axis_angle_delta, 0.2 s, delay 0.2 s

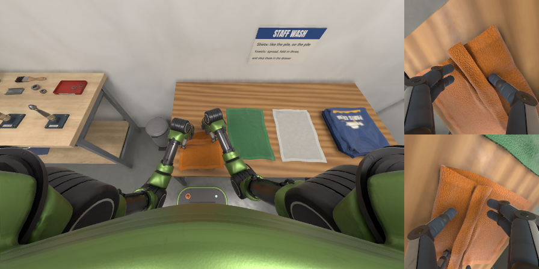R 487 -57 863, -25 -16 -95, -80 -52 30, 56, tips 0 -37 145, 12 36 147, -12 36 147. L 450 99 853, -20 12 -97, 83 -50 -23, 63, tips 0 41 145, 12 -40 147, -12 -40 147. Base. Head 0 63. Camera 96 0 1663, 45 0 -89, 0 -100 0

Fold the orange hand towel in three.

right position: -0.2 0.4 -0.2; rotation: -0.51 0.86 0.02 1.7; gripper: 6.0; thumb: 0.0 -0.1 0.0; index: 0.0 0.2 0.0; middle: 0.0 0.2 0.0
left position: -0.3 0.8 0.0; rotation: 1.00 0.06 -0.02 0.4; gripper: 4.9; thumb: 0.0 -0.8 0.0; index: 0.0 0.8 0.0; middle: 0.0 0.8 0.0
base: 0.0 0.0 0.0
